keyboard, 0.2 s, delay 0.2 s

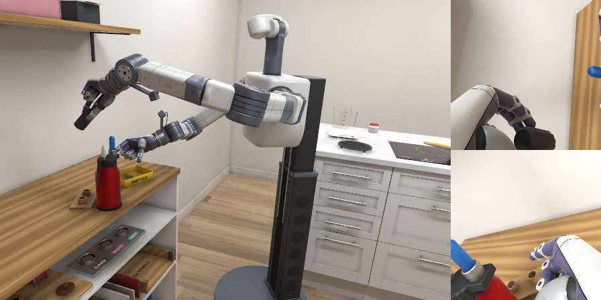R -341 399 1145, -27 42 -86, -95 -1 30, 71, tips 15 -12 123, 15 105 124, 6 43 74, -10 41 66, -21 39 60. L -394 212 980, -60 79 -14, 44 18 -88, 27, tips 15 -26 124, 24 -68 125, 6 -68 125, -10 -43 56, -22 -42 51. Base. Camera 546, 2 29 96, 100 -6 0

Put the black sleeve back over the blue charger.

L> x15
